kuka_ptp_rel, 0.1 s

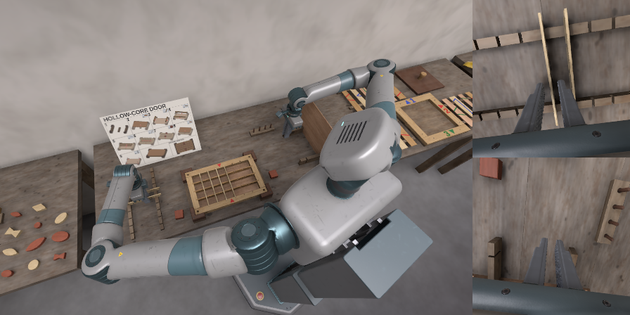R joints 90 59 -108 127 78 -75 -5, 463 -298 942, 0 0 -100, 97 -26 0, 14. L joints 59 60 -75 89 75 -78 104, 589 462 848, 0 0 -100, 97 -26 0, 24. Torso joints 787. Base. Camera 15 349 1904, 42 -31 -85, -57 -82 2

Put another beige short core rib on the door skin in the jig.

L: GRIP(0.1)
